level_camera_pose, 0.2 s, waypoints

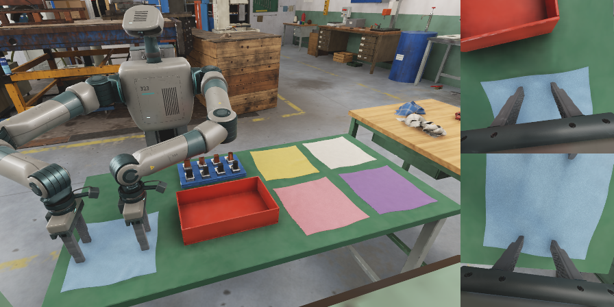R -467 635 523, 0 100 0, 21 0 -98, 63. L -286 634 562, 0 100 0, 21 0 -98, 63. Base. Camera 653, -1 51 86, 100 3 0
R383659381500600500521500402063 L428658391500600500521500402063 B500500500

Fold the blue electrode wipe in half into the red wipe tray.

R383660381 L428660391500600500521500402063
